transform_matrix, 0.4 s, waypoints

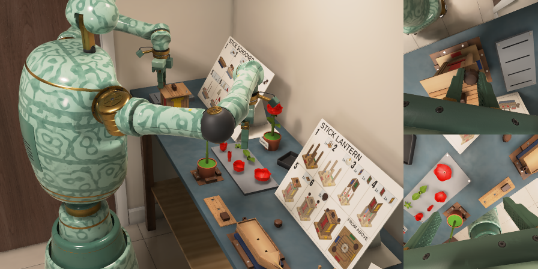R 460 -312 234, 0 0 -100, -58 -82 0, 110. L 461 311 149, 0 1 -100, 65 76 1, 24. Base. Camera -392 -1575 1143, 41 75 -51, 88 -48 0
right matrix: 0.817 -0.577 -0.001 0.460 -0.577 -0.817 -0.002 -0.312 0.001 0.002 -1.000 0.234; gripper: 0.110
left matrix: -0.756 0.655 -0.001 0.461 0.655 0.756 0.009 0.311 0.006 0.006 -1.000 0.149; gripper: 0.024
base: 0.000 0.000 0.000

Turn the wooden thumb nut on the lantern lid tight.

left matrix: 0.015 1.000 0.010 0.461 1.000 -0.015 0.010 0.312 0.010 0.010 -1.000 0.150; gripper: 0.000
base: 0.000 0.000 -0.001
